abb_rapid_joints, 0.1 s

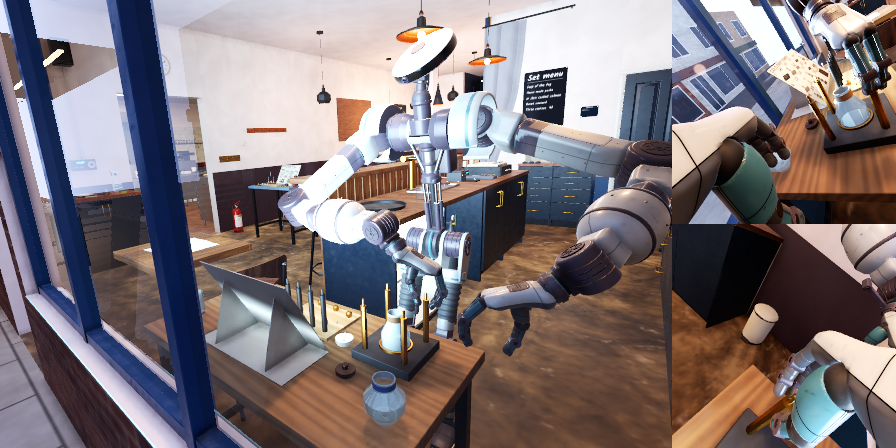R joints 66 20 -85 105 72 -54 -26, 435 213 880, 1 4 -100, -24 97 4, 21, tips 21 37 153, 34 78 154, 9 79 154. L joints 31 74 -43 93 128 -44 -78, 569 432 892, 13 -23 -96, -47 84 -26, 68, tips 21 -14 153, 34 -102 155, 9 -102 154. Torso joints 554. Base. Camera 1310 658 1338, -73 -65 -22, -65 76 -6
T_ROB_R: MoveAbsJ [66.3,19.6,-85.5,104.6,72.3,-54.3,-25.6], vmax, fine, tool0;
T_ROB_R: g_MoveTo 21.2;
T_ROB_R: Set_thumb [20.9,36.9,152.9];
T_ROB_R: Set_index [34.2,78.4,154.2];
T_ROB_R: Set_middle [8.9,78.8,153.8];
T_ROB_L: MoveAbsJ [31.3,74.0,-42.9,93.5,128.0,-43.7,-78.0], vmax, fine, tool0;
T_ROB_L: g_MoveTo 67.7;
T_ROB_L: Set_thumb [21.3,-14.0,153.2];
T_ROB_L: Set_index [33.6,-102.0,154.6];
T_ROB_L: Set_middle [8.7,-102.2,154.5];
Set_torso [554.1];
Set_base [0.0,0.0,0.0];

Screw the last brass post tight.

T_ROB_R: MoveAbsJ [69.1,15.8,-86.1,97.1,89.2,-61.5,-51.4], vmax, fine, tool0;
T_ROB_R: g_MoveTo 21.6;
T_ROB_R: Set_thumb [21.0,36.5,152.9];
T_ROB_R: Set_index [34.2,78.5,154.2];
T_ROB_R: Set_middle [8.9,78.7,153.8];
T_ROB_L: MoveAbsJ [31.3,74.1,-42.8,93.4,128.2,-43.7,-78.1], vmax, fine, tool0;
T_ROB_L: g_MoveTo 67.9;
T_ROB_L: Set_thumb [21.3,-14.1,153.3];
T_ROB_L: Set_index [33.6,-102.2,154.6];
Set_base [-0.1,-0.1,0.0];
